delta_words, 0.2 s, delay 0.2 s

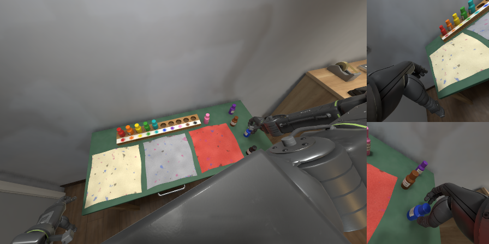R 376 626 394, 0 100 0, 15 0 99, 39, tips 13 13 105, 20 65 105, 6 65 105, -8 34 55, -18 33 49. L -383 563 5, 0 100 0, 47 0 -88, 81, tips 13 10 103, 18 -89 104, 3 -90 105, -11 -90 102, -24 -88 86. Base. Head -28 55. Camera 1501, 0 82 57, 100 0 0

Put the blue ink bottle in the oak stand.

R left 1 close 9t500506500i500495500m500495500r500499499l501499501 L right 0 B500500500 E500500
